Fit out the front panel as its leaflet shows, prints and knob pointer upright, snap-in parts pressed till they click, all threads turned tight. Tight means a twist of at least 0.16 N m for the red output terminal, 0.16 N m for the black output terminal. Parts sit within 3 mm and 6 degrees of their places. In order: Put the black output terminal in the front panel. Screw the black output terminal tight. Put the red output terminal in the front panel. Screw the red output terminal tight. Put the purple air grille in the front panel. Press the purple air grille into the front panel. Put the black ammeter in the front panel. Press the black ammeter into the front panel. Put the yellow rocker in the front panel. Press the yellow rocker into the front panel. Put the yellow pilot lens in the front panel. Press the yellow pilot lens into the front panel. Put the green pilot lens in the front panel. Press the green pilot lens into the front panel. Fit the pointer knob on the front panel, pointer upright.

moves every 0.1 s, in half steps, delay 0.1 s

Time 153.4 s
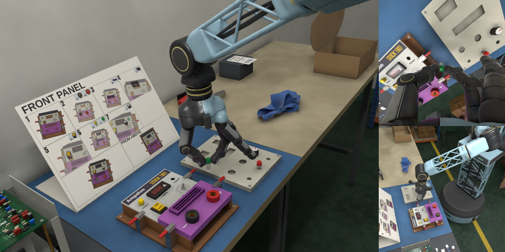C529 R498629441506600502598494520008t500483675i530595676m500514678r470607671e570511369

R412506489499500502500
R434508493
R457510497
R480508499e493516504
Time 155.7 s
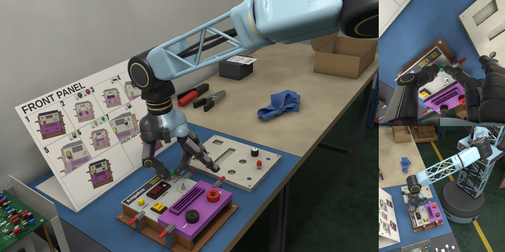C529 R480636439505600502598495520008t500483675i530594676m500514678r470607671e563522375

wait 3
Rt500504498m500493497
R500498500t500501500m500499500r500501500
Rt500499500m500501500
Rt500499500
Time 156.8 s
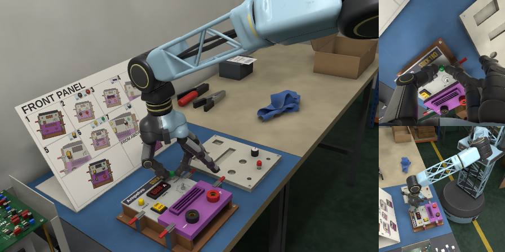C529 R480636439505600502598495520013t500481676i530594676m500517678r470608670e563522375

R500484500i500506497m500504500r500503498
R500482500i500517491r500509493
R500486500i500520489r500508494
R500494500i500519488r500506495
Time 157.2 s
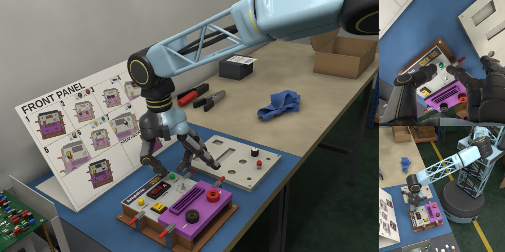C529 R480633439505600502598495520021t500476676i530604671m500521678r470610669e564520375

Ri500514490r500513489
Ri500510492r500512490
Ri500507494
R499498502t500504500i500504496m500497500r500509492
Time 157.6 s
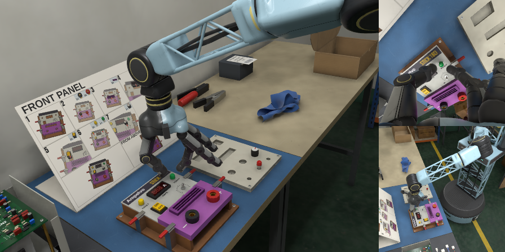C529 R480632439505600502598495520022t500476676i530621660m500521678r470617663e564520375

R499498502499500502500t500505500m500495500
R499498502499500504500t500505500
Rt500505500m500495500
R500504500t500505500m500495500
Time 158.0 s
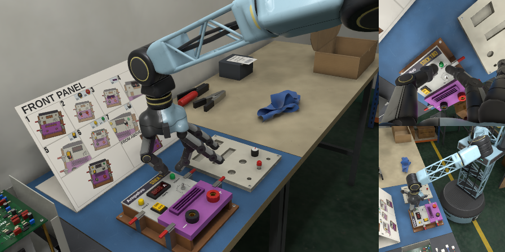C529 R480632439504600502598496520014t500480676i530624657m500518678r470620661e564519375

R501514502t500505500m500495500
R501520502t500505500m500495500
R500518500t500505500m500495500
R500512500t500505500m500495500
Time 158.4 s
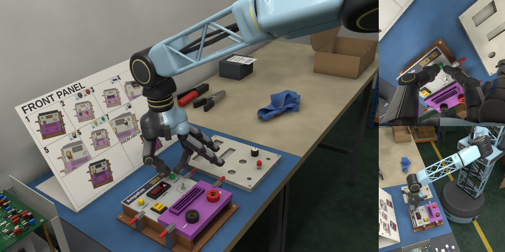C529 R480634439504600502598496520004t500485676i530624657m500512678r470620661e564520375

R500510500t500501500i500500501m500497499r500504496
R500514500t500503498i500498502m500492496r500502498
R500518500i500495505r500499500e497514497
R502518501i500493506r500499501e497514497
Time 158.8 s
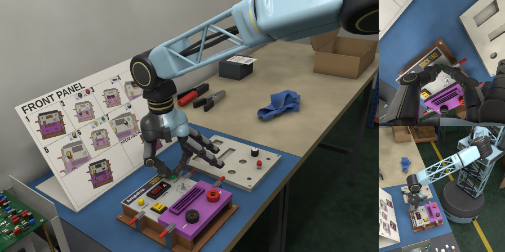C529 R480635439503600502598496520001t500487676i530625657m500511678r470620661e563520375

Ri500492506m500493498r500499500e496512499
hold
Ri500495504r500500499
Ri500495503r500495504
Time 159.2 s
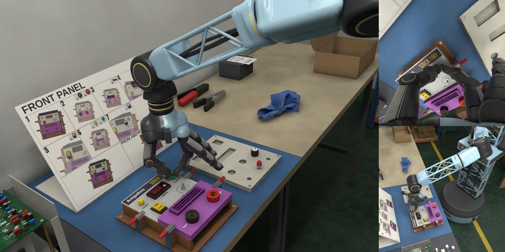C529 R480636439503600502598497520001t500487675i530615664m500511677r470616663e563521375

R500512500i500497502m500495498r500496503
R501504498t500501500i500500499m500498500r500499501
R502494501t500499500i500504497m500501500r500503498
R504478501500502500500i500503498
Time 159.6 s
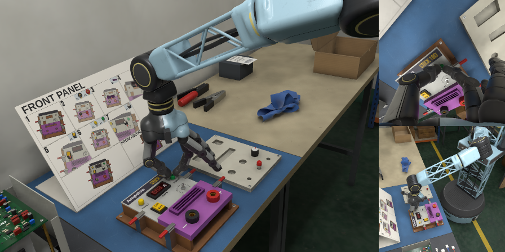C529 R480636439503600502598496520001t500487675i530612667m500511677r470613666e563521375

R509462504500504500500t500499500m500501500r500502498
R529456516500506500500t500497500i500502499m500503500r500501499
R555462533500510500500t500493500i500506496m500507500r500504496
R577476547500512500500t500490501i500507495m500510501r500507495e520456493
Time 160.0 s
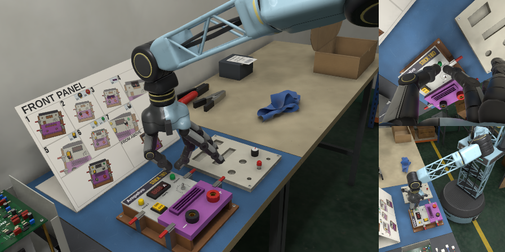C529 R482630440503600502598497517004t500485675i530615664m500513677r470616664e565516374

R590486552501514498500t500488501i500506495m500512501r500506495e518464494
R594496553501514498500t500490501i500504497m500510501r500505496e515468500
R592498553501514498500m500506500e514468504
R594498553501514498500i500502498e511470507
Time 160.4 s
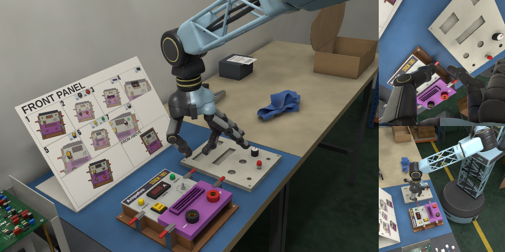C529 R501626451503600501600497507029t500473676i530624658m500525678r470624658e570506374

R594500553501516498500e510472511
R595500554501516498500i500502498e507476514
R595502556501516498500i500504497
R594506553501514496500
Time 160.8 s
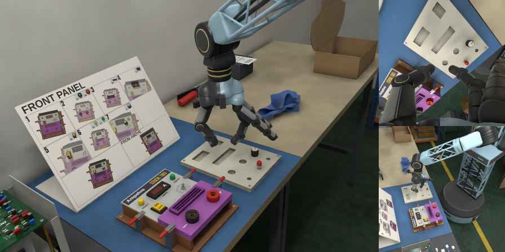C529 R520626462503600501600497497032t500471676i530622660m500527678r470625657e572500377

R588514552501514496500i500502498
R570530541501512498500
R548542529501510498500
R525544515501506498500e482526512
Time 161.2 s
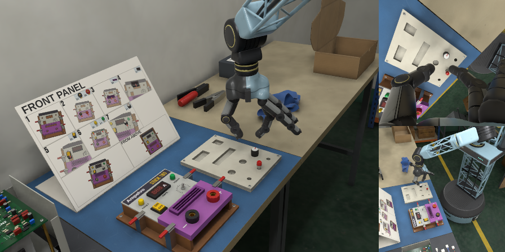C529 R536631471504600500599496488032t500471676i530625657m500527678r470625657e571499382

R509534506e484526504
R502518501
R500506500500502500500
hold
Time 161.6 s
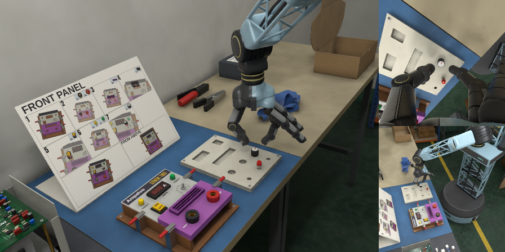C529 R538636472505600500599495486032t500471676i530625657m500527678r470625657e569502383

hold
hold
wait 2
R500508500
R500516500
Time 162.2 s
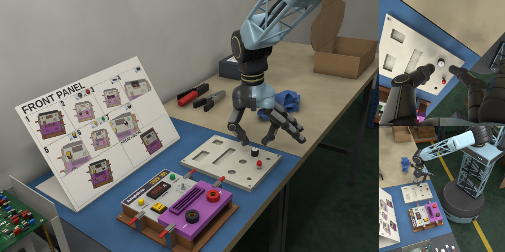C529 R538637472505600500599495485032t500471676i530625657m500527678r470625657e569502383

R502528501
R502532501
R502528501
R500520500
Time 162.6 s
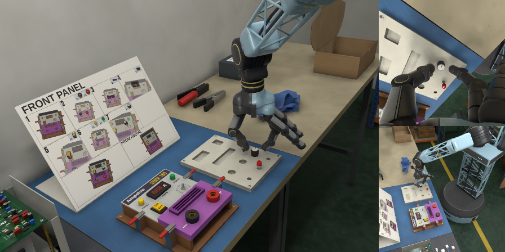C529 R539643472505600500599495485032t500471676i530625657m500527678r470625657e566505384

hold
hold
R500500500
hold
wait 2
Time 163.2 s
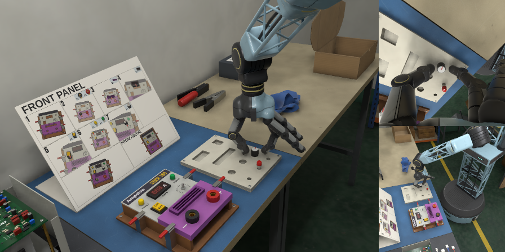C529 R539644472505600500599495485032t500471676i530625657m500527678r470625657e566506384

hold
Rt500505500m500496500
Rt500506500m500495500
Rm500495500
Rt500506500m500495500
Rt500506500m500495500
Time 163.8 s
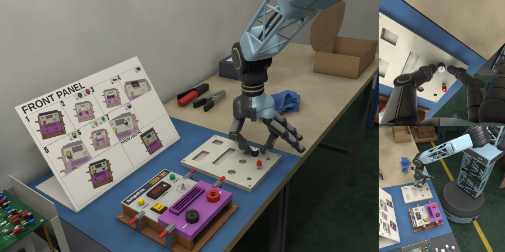C529 R539644472505600500599495485023t500476676i530625657m500522678r470625657e566506384

Rt500506500m500495500
Rt500501499m500499499
Rt500505498i500498502m500492497r500498502
Rt500509496i500493506m500484494r500493506
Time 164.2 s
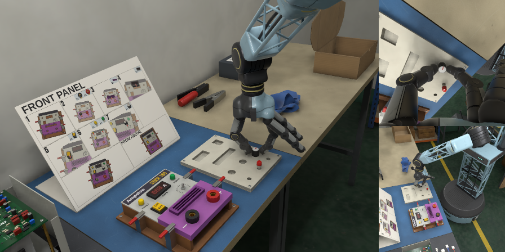C529 R539644472505600500599495485018t500479676i530625657m500521678r470625657e566506384

Rt500513495m500480492
R500492500500498500500i500492506r500493506
R500480500500496500500t500513495i500492506r500492506
R497462497500488500500i500492506r500492506e515478489
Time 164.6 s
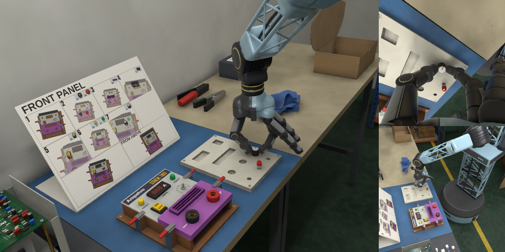C529 R538642472505600500599495486015t500480676i530615664m500518678r470617664e567505384

R492442492500478500500i500492505r500492506e524464486
R475434477500462500500i500492505r500492505e530458479
R451438458499448502500i500492505e531458475
R429458440499438502500i500492505r500497502e527474470
